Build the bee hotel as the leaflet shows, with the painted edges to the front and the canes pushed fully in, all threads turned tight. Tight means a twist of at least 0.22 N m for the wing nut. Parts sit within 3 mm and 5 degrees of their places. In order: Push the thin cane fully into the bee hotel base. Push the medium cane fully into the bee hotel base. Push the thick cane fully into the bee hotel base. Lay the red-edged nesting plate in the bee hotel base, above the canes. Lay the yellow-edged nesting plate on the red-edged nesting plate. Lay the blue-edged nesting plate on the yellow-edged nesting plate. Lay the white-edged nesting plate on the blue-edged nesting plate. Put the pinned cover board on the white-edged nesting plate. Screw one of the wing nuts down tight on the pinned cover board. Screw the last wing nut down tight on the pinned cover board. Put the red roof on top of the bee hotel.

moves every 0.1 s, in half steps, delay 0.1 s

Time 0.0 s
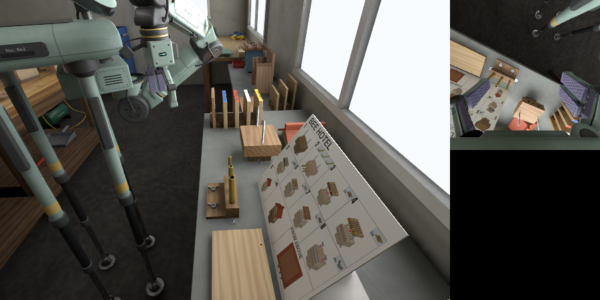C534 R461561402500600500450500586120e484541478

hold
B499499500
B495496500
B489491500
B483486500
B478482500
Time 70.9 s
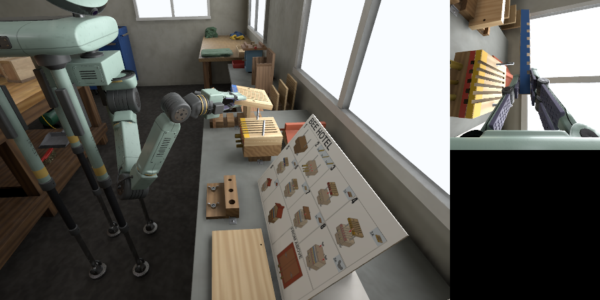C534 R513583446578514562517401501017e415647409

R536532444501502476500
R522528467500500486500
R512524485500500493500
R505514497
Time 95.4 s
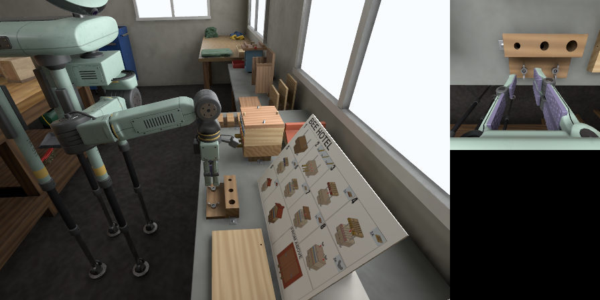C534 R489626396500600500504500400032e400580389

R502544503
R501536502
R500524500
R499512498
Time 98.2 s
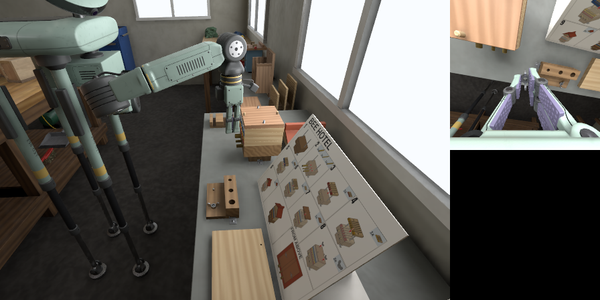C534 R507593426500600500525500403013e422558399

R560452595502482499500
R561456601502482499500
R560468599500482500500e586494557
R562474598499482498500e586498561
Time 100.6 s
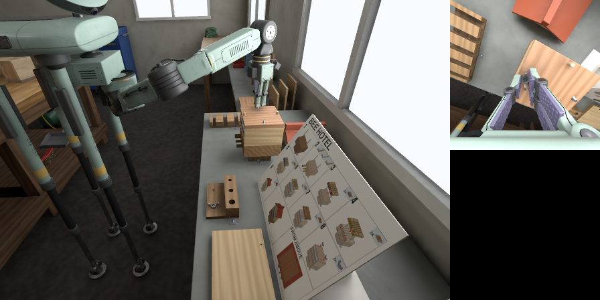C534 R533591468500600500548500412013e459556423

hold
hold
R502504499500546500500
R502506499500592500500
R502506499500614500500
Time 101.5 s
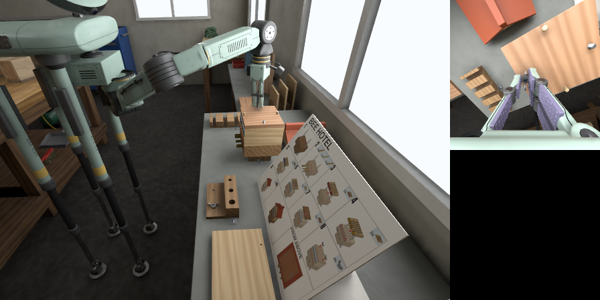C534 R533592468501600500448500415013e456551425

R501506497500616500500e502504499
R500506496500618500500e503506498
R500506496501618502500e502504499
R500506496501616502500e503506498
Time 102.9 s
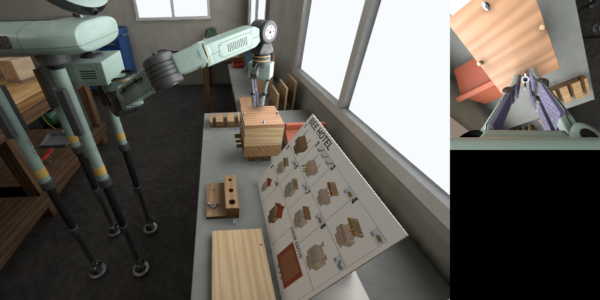C534 R533591467501600500409500542019e456550425

R446500482501462502500
R445500495501458502500e468512464
R457500515501460502500
R473500529500460500500
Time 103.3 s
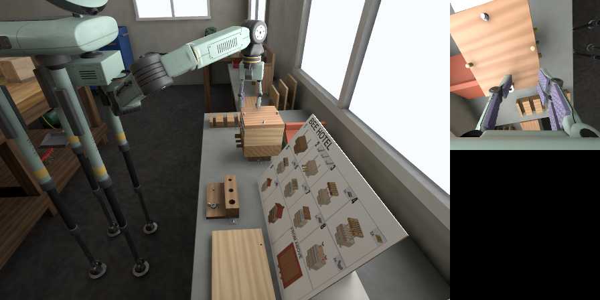C534 R523591464500600500401500517051e448550417

R496500535500458500500
R515500535499458503500
R536500523499460503500
R546502506500460500500
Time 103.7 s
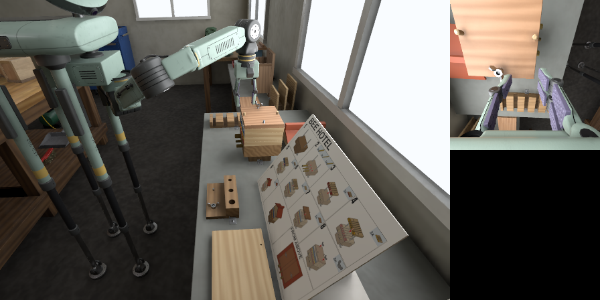C534 R521590470500600500401500487050e451552418

R550502485502460499500
R546500464500460500500
R530500446499460498500
R509500440499460498500
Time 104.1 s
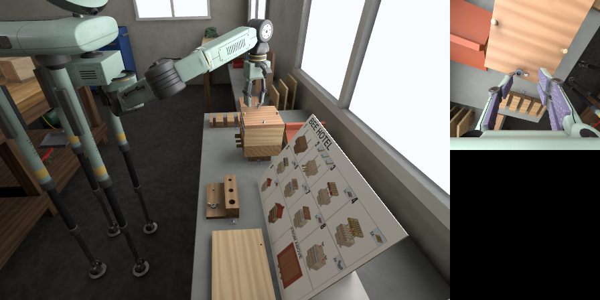C534 R531591468499600500409499458049e457555423

R488500444499458498500
R472500459500458500500
R462500477500460500500
R460500497500460500500
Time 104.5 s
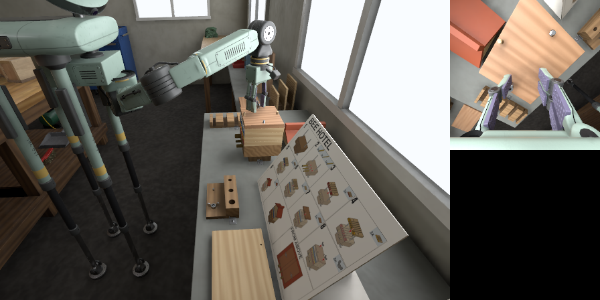C534 R530591457500600500426500433051e454558417

R471500521500458500500
R486500537500460500500
R509500544500460500500
R528500541501458502500
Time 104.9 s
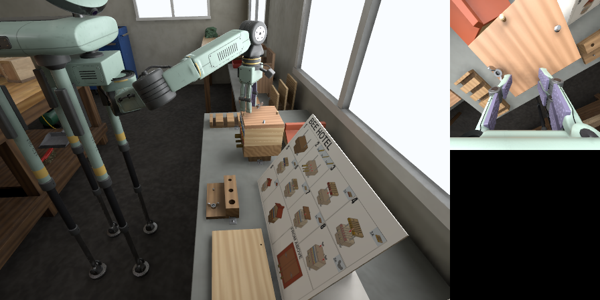C534 R524591460501600500448500415050e451559414

R546500528501460502500
R559500510500460500500
R559500489500458500500
R551502468499460498500
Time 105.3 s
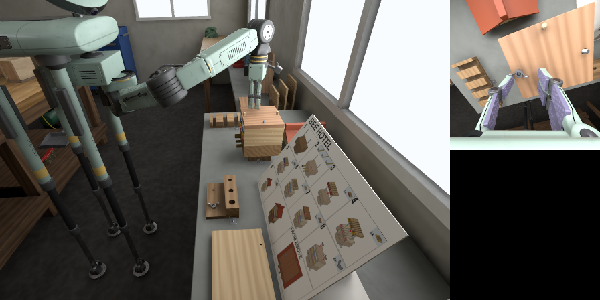C534 R532590466500600500476500403049e459560422

R531502455499460498500
R513500449499460498500
R491498456500460500500e474490478
R474498469500460500500e467488471
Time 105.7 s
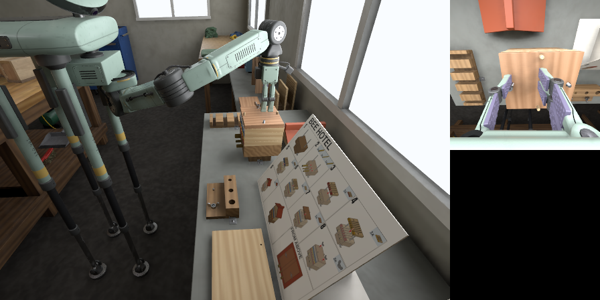C534 R539591458500600500506500400050e462562424

R462498493499458498500
R464500514500458500500
R476500537500460500500
R492500550500460500500
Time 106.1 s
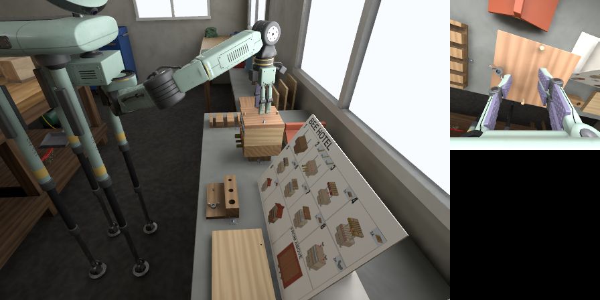C534 R533591455501600500535500406050e456561418

R511500555501458502500
R531500549501458502500
R549500536500460500500
R558500520500460500500
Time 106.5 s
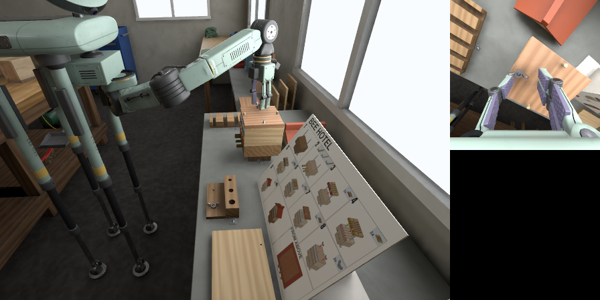C534 R534591465500600500561500421049e461561423

R554502496500460500500
R544502477502458499500
R524500463501460497500
R503500460499460498500
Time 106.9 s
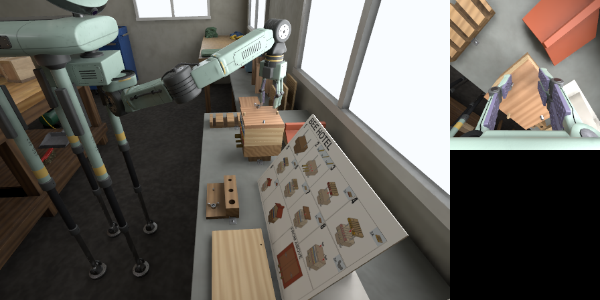C534 R545591466499600500582501442050e468562432

R481500470499460498500
R465500482500460500500e466488465
R457500506500458500500e465484468
R455498526500458500500
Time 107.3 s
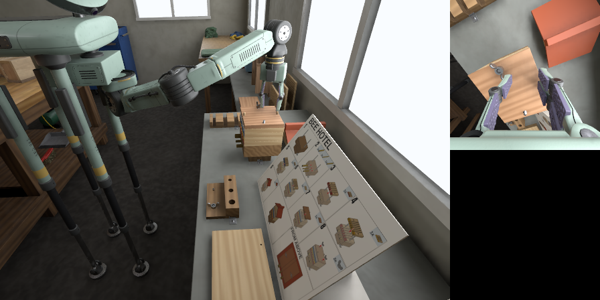C534 R542591460500600500595500468050e464561427

R468498546500460500500
R486500556501460502500
R507500560501460502500
R525500555501458502500
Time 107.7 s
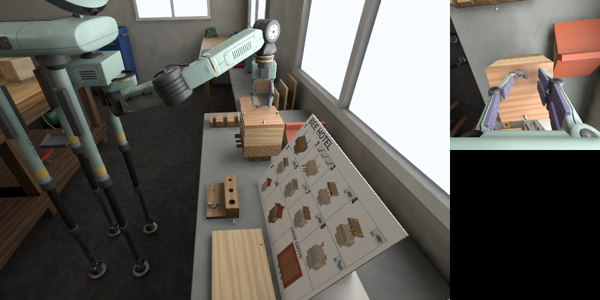C534 R536591467501600500600499498049e462561425

R540500536500458500500
R547500518500460500500
R542500495500460500500
R529502475500460500500
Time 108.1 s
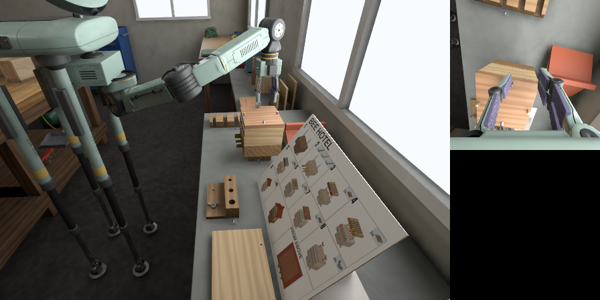C534 R542590475500600500596500528050e469561434

R509500461500460500500
R487500461499460498500
R466500472499460498500
R451500486500460500500e460486452
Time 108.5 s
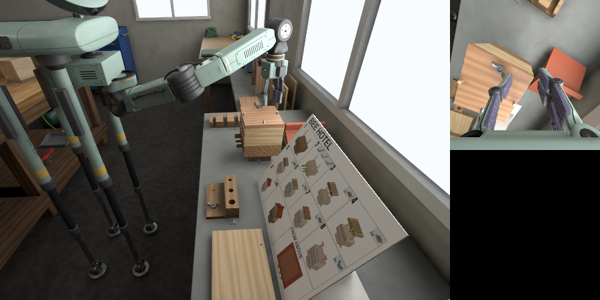C534 R545591469500600500584500555050e469562434

R444500505500458500500e463482460
R445498525500458500500e472492470
R460500545501458502500
R476500548499462503500
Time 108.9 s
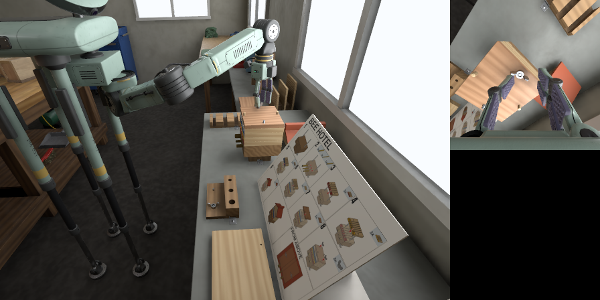C534 R535591469501600500563499577049e462560425

R493500519501478502500
R504500483501492502500
R509500459
R509500459
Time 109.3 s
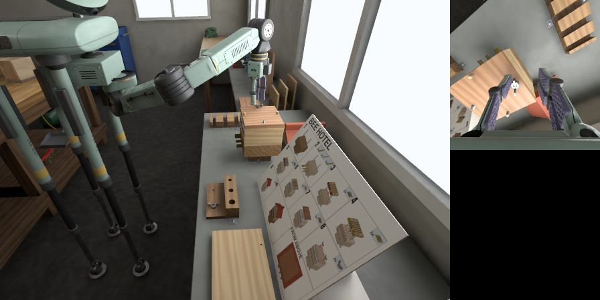C534 R532591473500600500549500587050e462561425

R505500473
hold
hold
hold
